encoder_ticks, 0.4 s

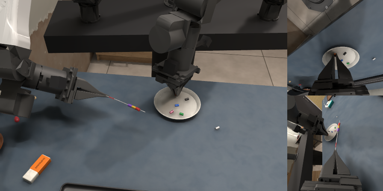R joints -14 49 88 78 37 103, 443 -228 71, -15 86 -49, 64 -30 -71, 0. L joints 47 45 77 42 92 10, 381 -44 19, 21 -17 -96, 59 80 -1, 5. Camera 913 -154 525, -72 3 -70, 3 100 1
1891,2608,3051,2939,2472,3220,0,2581,2561,2927,2526,3098,2164,5

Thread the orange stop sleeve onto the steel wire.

1891,2608,3051,2939,2472,3220,0,2580,2535,2906,2529,3127,2291,0
